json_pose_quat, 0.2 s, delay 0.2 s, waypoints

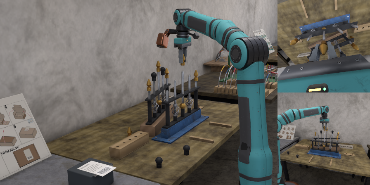R 612 -270 1133, 2 0 -100, -17 98 -1, 25. Base. Camera -493 1232 1410, 67 -70 -23, -73 -68 -3
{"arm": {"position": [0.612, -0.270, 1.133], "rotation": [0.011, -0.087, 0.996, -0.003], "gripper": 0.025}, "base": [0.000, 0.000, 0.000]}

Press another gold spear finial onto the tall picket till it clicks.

{"arm": {"position": [0.612, -0.270, 1.118], "rotation": [0.011, -0.083, 0.996, -0.003], "gripper": 0.000}}
